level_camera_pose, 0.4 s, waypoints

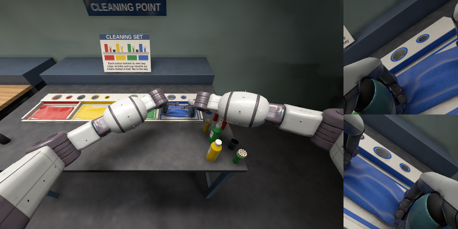R 135 607 592, 0 100 4, 0 -4 100, 0, tips 23 50 150, 30 69 152, 6 71 152. L -49 607 611, 0 100 3, 1 3 -100, 0, tips 23 -51 150, 30 -70 152, 6 -71 153. Base. Head 0 46. Camera 633, 0 72 70, 100 0 0
R534652398500600504500496600000t500500500i500500500m500500500 L488652403500600503501503400000t500500500i500500500m500500500 B500500500 E500500

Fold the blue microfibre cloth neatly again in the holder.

Rt501512496i500491497m500497499 Lt501490497i499509498m500503499
